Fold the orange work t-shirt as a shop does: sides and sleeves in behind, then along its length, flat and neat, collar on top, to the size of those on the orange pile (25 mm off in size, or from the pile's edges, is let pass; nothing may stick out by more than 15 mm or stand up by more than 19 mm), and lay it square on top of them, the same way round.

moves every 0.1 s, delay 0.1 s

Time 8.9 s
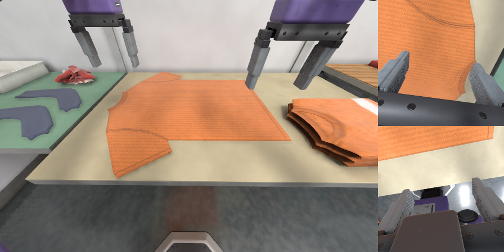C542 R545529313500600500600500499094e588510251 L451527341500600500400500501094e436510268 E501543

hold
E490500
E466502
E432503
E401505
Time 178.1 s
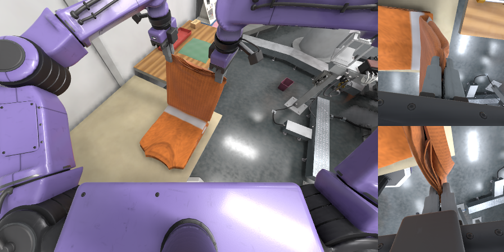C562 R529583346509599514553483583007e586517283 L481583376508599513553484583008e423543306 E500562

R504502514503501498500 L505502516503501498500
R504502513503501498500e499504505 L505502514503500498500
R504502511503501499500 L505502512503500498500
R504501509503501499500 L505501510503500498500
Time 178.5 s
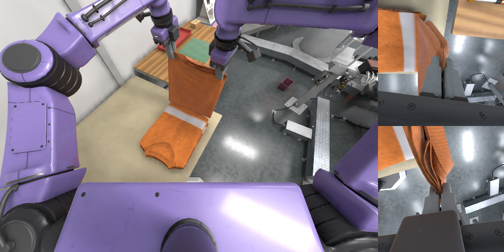C562 R530584351511598517554480582007e585518285 L483584381510598516553481582008e426545308 E500562

R503501507 L504500508
R502501504 L502500505502501499500
R501500502501500499500
hold
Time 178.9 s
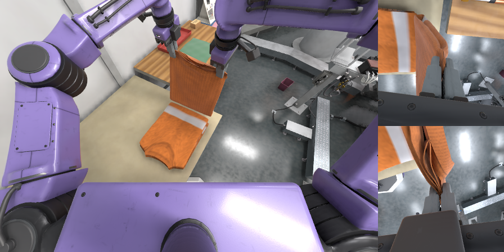C562 R531584353512598518554478581007e585518286 L484584384512598518554478581008e427545308 E500562

L500500500
hold
hold
hold
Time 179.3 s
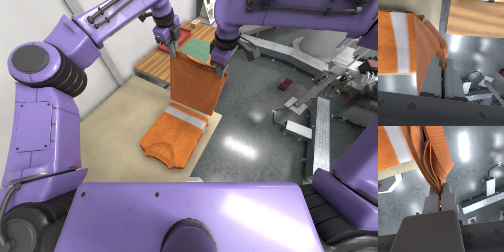C562 R531584353513597519554477581007e585518286 L484584384512597519554478581008e427545308 E500562

hold
hold
R501502501 L501502501
R502505503 L502504503501500499500
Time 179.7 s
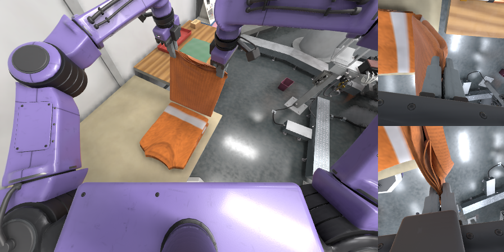C562 R531584353513597519554477581007e585518286 L484584384512597519554478581008e427545308 E500562

R503507504 L503507504
R502508504501500499500 L503507505
R502508503 L502508504
R501508502 L501507502501500499500
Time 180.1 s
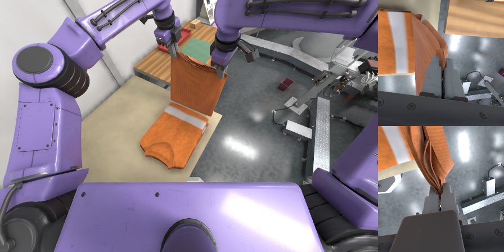C562 R532587354513597519554477581007e584519287 L485587385513597519554477581008e428547309 E500562

R501508501501500500500 L500507501502500499500
R500508500 L500507500
R500507499501500499500 L500508499
R499507498 L499507498
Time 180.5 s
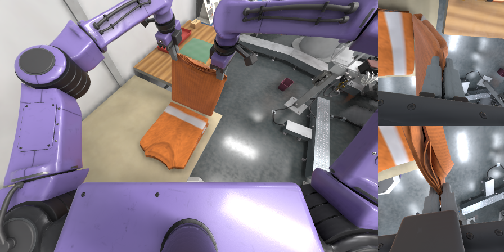C562 R532589355513597520554476581007e585520287 L485589386513597521554475581008e427548309 E500562

R498507496501500499500 L498507497501500499500
R497506495 L497506495
R496506493 L496506493
R496505492501500500500 L496505492
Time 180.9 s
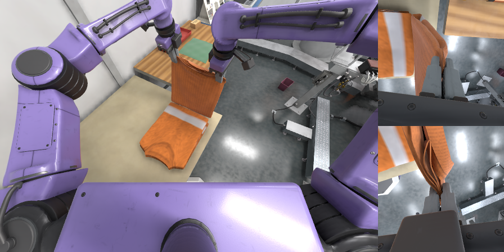C562 R531592354514597521553475581007e584519287 L485592385514597521554475581008e424548308 E500562

R495505491 L494504491501500499500e485503498
R494504490501500499500 L494504489e482503496
R493503488 L492503488501499499500e481502495
R492502486501499499500 L491503486
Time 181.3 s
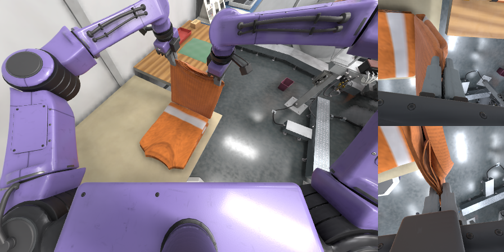C562 R530593351515597522553474580007e583518286 L483593382515596522553474580008e418549307 E500562

R491502485 L490502485
R490502484e499496497 L490503483501499500500
R490503483501500500500e498496498 L489503482
R489504481e497495497 L488503480501500499500
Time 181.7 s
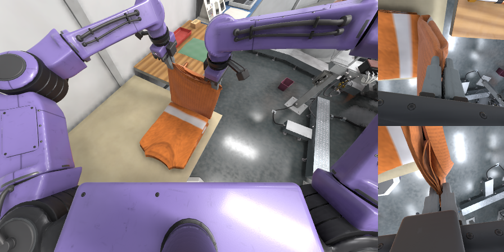C562 R527594346515596523553473581007e583517285 L480594377515596523552473581008e411548305 E500562

R488504480501500499500e494494496 L487504479501500499500
R486505478501499499500 L486504478
R486505477 L486505477
R486507477 L486506476
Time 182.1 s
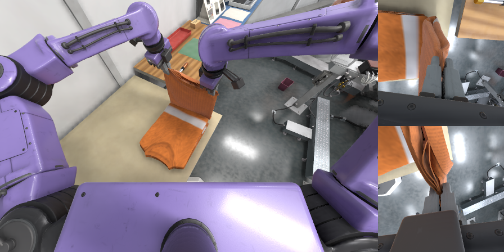C562 R522596339515596524552471580007e581515284 L475596370515596524552471580008e403548300 E500562

R486508477 L486508476500499499500e476505486
R486510476501500500500 L485510476e475508485
R485511476 L484512476
R485513476 L484513476500500500500
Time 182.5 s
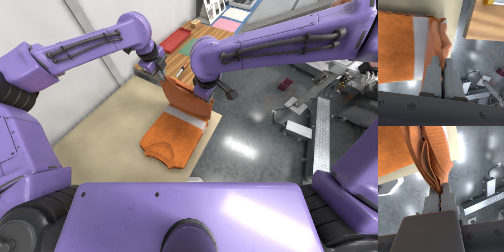C562 R518599332516596525552471580007e577513282 L470599362516596525551471581008e395550295 E500562

R485514476499499500500 L485514476
R486516477 L486516476
R487517478e488500504 L486517477499500501500
R487518479 L486517477
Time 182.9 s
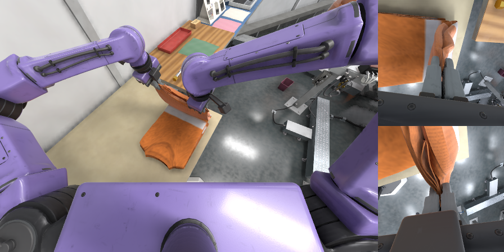C562 R513604324515596524551471581007e572512283 L465604354516596525551471581008e388552290 E500562

R487518479499500501500 L486518479499499501500
R488519480 L487518479499499501500
R489518481498499501500 L488519481
R489519482 L489519482498499501500
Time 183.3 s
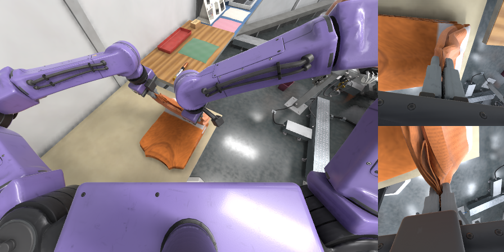C562 R508610317515596524551472581007e567512284 L461610347515596524551472581008e383554286 E500562

R489518484498499501500 L489519483
R490519484 L490519484
R491519485498499501500e488506507 L490519484499500501500e491511491
R491520485e488507508 L491520485498500501500e492512492
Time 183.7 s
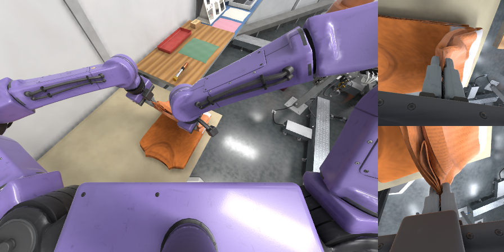C562 R505617312514597522551474582007e562513286 L457617341514597522550474582008e380557282 E500562

R491520486498500502500e487507508 L491520486
R492520486e485506507 L491521486498500501500
R492521486 L491520486
R492521486499500501500 L491521486499500501500
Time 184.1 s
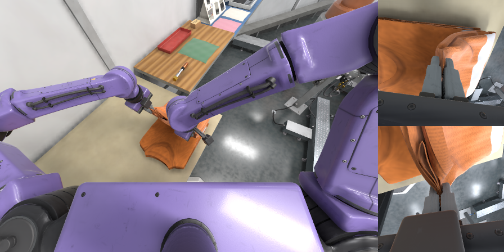C562 R502624307513597520551476583007e557515288 L454624336513597520551476583008e377561279 E500562

R492522486498500501500 L491521486499500501500
R492521487 L492521487498500501500
R493521487498500501500 L493521488
R493521488 L493521488498500501500
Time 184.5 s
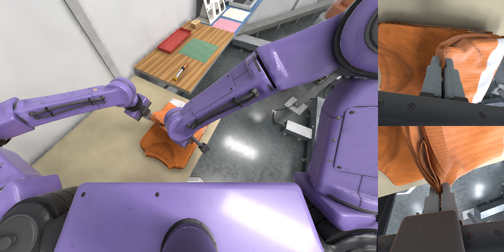C562 R499631303512598519551478583007e551518290 L451631332512598518551478583008e375563277 E500562

R493520488499500501500 L494520488
R493520489499500501500e486510506 L493520489499500501500
R494518490498500501500e488511506 L494519490499500501500
R495518491e489510506 L494518491499500501500
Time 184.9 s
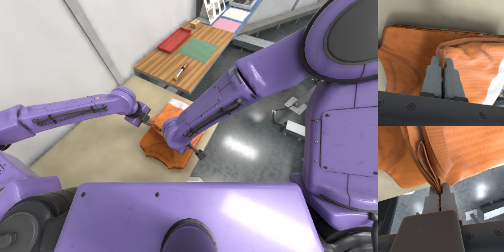C562 R497638299511598517552480583007e545521292 L449638328511598517551480583008e374566275 E500562

R496516492498500502500 L495517492498499501500
R496515493 L496515493
R497510495 L497509495499500501500
hold
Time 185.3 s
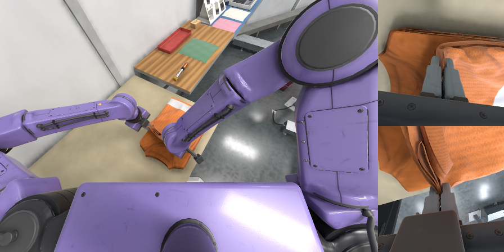C562 R495643296510598515552482584007e542524293 L447643326510598515551482584008e374567274 E500562

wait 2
L500500500
hold
R500500499
R499501498 L500502499
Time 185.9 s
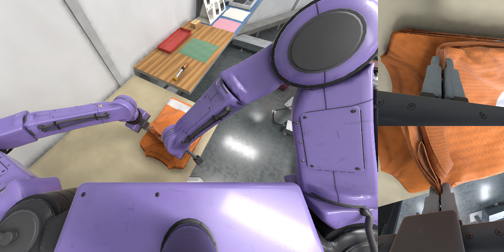C562 R495644296509598515552482584007e541524293 L447644325509598515552482584008e374567274 E500562

R499503497499499500500 L499503498
R498505496 L498505496499499500500
R498507496499500501500 L497507495
R497508495499500501500 L497508494499499501500
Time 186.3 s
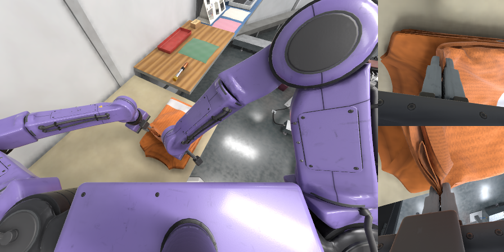C562 R494645295509599514551483584007e540525293 L446645325509599515551483584008e373568274 E500562

R497508494499500501500 L497508494499500501500
R497509494e496508505 L497508494499500501500
R497509494499500501500e499510507 L497509494498500501500
R497509494498500501500e501512509 L497509494
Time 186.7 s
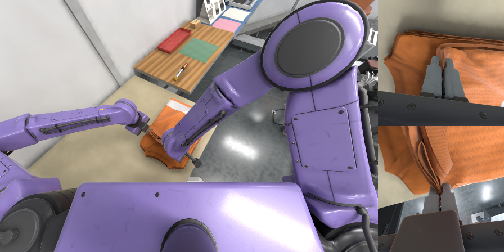C562 R493648293508599513552484584007e539527295 L445648323508599513551484584008e373568273 E500562

R497508494e502512509 L497509494498500501500
R497508494498500501500e500510508 L497508494
R497508494e498508506 L497508493499500501500
R498507494499500501500e499508505 L497507494499500501500
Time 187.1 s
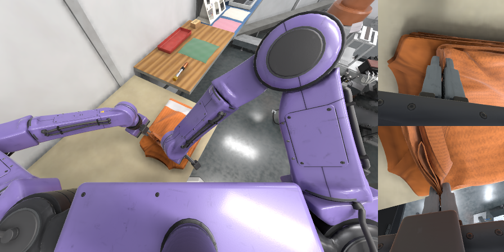C562 R492651292507599512552486584007e538531297 L444651321507599512552486585008e373569273 E500562

R498507494499499501500e501509506 L497507494498500501500
R498506495498499501500e504510508 L497506495
R498505495e504511508 L497506495498499502500
R498504496e504509507 L497505496
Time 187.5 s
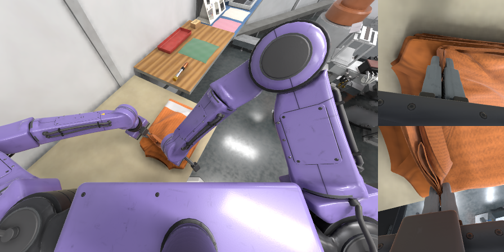C562 R492653290506599510551488585007e539534299 L444653319507599510552488585008e373570272 E500562

R498504496499500501500 L498505496
L498503497499500501500
hold
hold
